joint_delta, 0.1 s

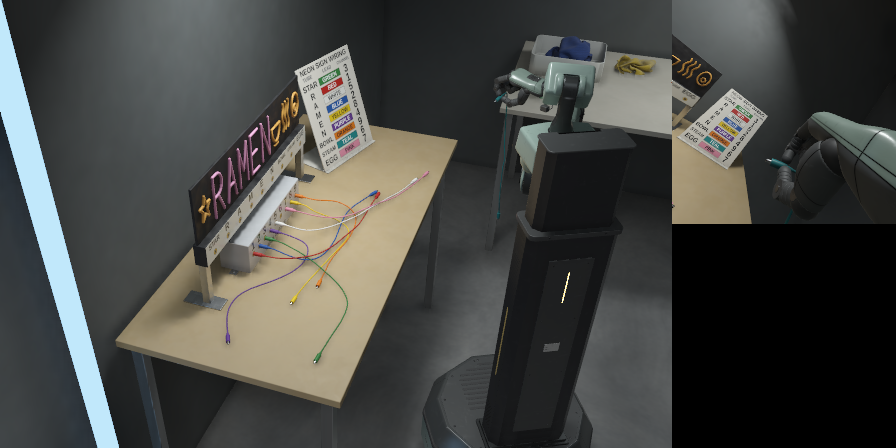R joints 33 51 132 75 -103 2, 553 -21 1164, 50 43 -75, 56 51 66, 0, tips 22 45 128, 25 69 131, 8 54 76, -13 52 68. Torso joints 426. Base. Camera -1654 845 2305, 80 -11 -59, -14 -99 0

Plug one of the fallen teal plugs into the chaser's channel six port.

R500494502499501495500t500506497i501495497m500499500r500499500 T516 B500500500
